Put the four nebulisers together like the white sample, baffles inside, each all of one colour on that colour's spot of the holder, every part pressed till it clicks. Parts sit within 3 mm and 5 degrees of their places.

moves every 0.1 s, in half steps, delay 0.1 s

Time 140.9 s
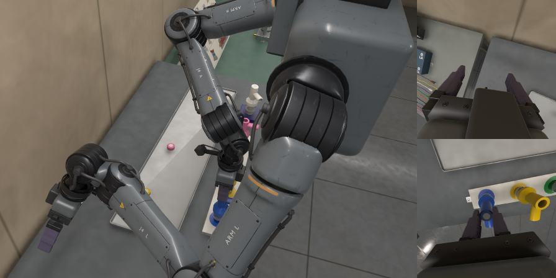C543 R532719424500600501526499597028e498622483 L428700374459588475509531595094e513663327

hold
hold
R500498500
hold
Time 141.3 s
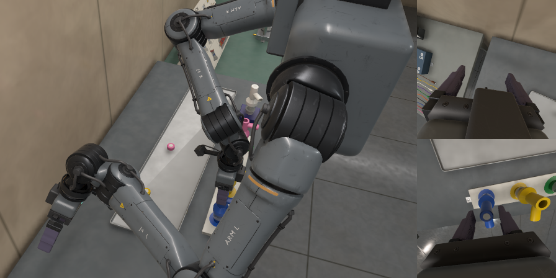C543 R532719424500600501526499597052e498622483 L428700374459588475509531595094e513663327

hold
hold
R476502509
R451506518
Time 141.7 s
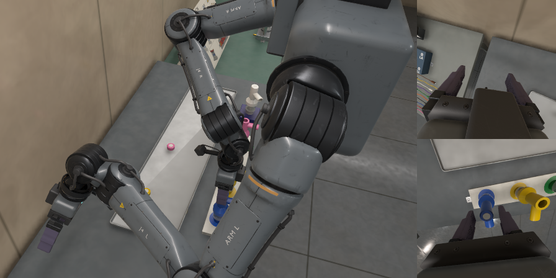C543 R528719425500600501526499597052e498621484 L428700374459588475509531595094e513663327

R431518528500502500500
R421528529
R418534532
R415536531499502501500e504490531
